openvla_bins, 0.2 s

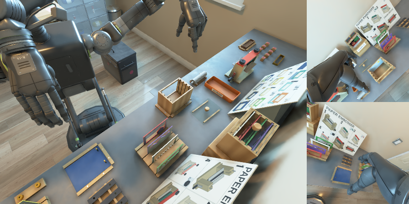R -246 0 408, -2 59 80, 46 72 -52, 96, tips 15 -12 123, 21 106 124, 4 106 125, -13 107 122, -28 104 102. L 128 -235 602, -2 60 80, -46 -72 52, 72, tips 15 12 123, 15 -105 124, 6 -44 75, -10 -40 70, -21 -39 61. Base. Camera 675, 1 -60 -80

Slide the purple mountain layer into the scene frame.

128 129 128 128 127 127 255 128 128 128 128 128 128 128 128 128 128 128 128 128 128 128 128 130 128 128 128 128 175 128 125 129 128 136 129 128 128 128 128 127 126 128 128 128 128 128 128
